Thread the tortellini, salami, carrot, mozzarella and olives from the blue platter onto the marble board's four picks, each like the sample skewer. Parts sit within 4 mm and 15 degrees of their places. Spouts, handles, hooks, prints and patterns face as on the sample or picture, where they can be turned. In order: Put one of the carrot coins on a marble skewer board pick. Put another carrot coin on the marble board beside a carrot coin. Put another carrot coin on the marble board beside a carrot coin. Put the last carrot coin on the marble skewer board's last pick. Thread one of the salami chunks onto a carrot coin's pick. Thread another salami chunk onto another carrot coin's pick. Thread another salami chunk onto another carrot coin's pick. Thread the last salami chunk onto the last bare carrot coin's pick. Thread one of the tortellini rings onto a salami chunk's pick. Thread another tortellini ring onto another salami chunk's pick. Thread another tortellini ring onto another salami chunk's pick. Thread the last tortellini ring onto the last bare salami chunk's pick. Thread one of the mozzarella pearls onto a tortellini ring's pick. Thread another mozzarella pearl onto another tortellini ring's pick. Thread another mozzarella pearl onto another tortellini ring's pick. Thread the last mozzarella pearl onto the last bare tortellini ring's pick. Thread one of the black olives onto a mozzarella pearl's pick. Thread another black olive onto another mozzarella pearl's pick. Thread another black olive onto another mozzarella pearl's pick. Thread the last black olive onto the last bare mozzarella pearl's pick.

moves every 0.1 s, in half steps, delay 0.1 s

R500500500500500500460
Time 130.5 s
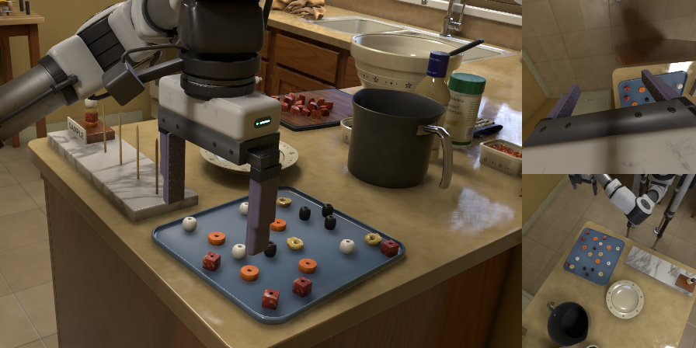C525 R489571369500600500430500572110e452548444

R501500506499492502460
R504500515498480503460
R508500530495464504460
R510502541492448504460
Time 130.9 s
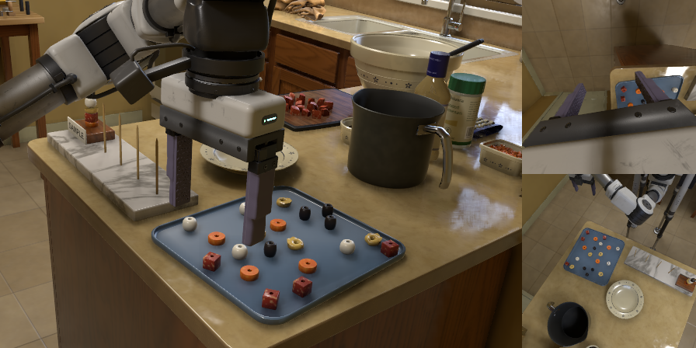C525 R489571371499600499423500564082e451548445

R515502549492436504463
R515502552491432503500
R516502555491432503500
R515504556489432502500
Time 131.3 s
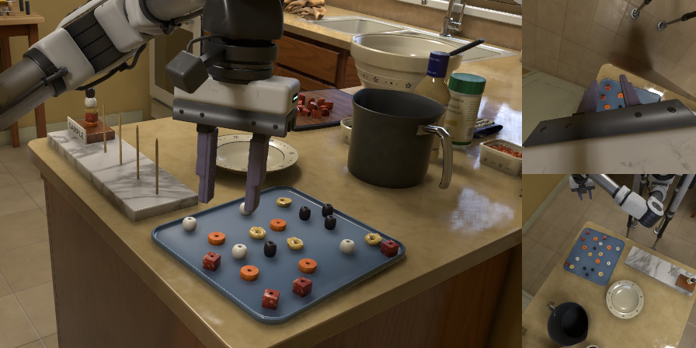C525 R492572382499600491402501522037e443547453

R516502555487432501500
R515502556488432499500
R515502556489430498500
R515502556491430496500
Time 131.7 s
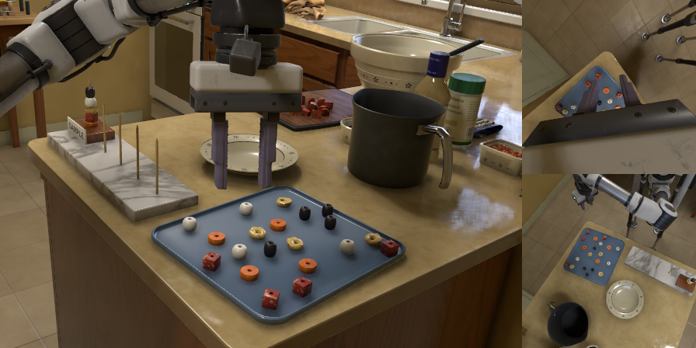C525 R496572394505598483404500471037e433547461

R515502559492432494500e458518532
R515502559491432492500e458522532
R515504559491432492500e455512527
R514502558494432491500e462514523
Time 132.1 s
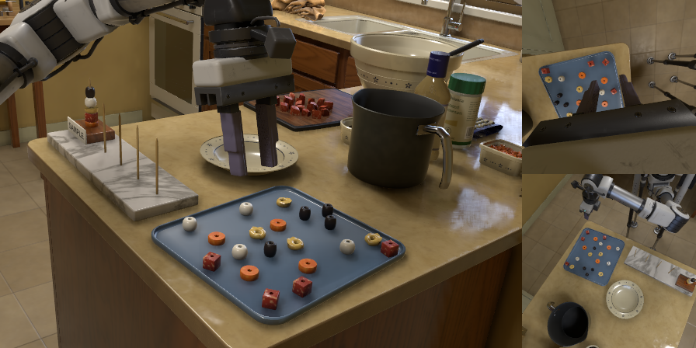C525 R499573407519597482432500427037e422549468

R514502558494430491500e463510518
R512502560495430489500e461500514
R510502560498432489500e472506512
R511502558500432490500e475500507
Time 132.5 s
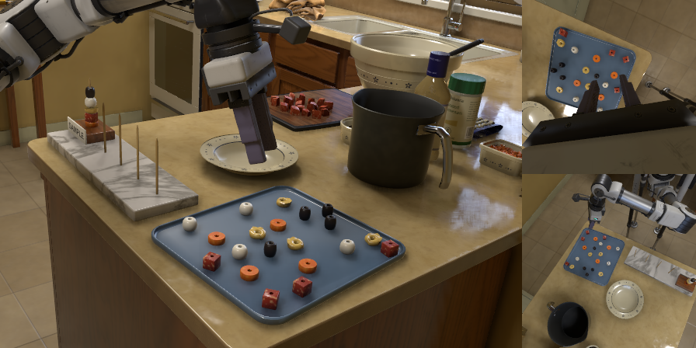C525 R502574418531594490471500404037e414551472

R512504560500430490500e477490501
R511502558501430488500e489498502
R509500557504432488500e496494499
R510502556504436491500e499484494
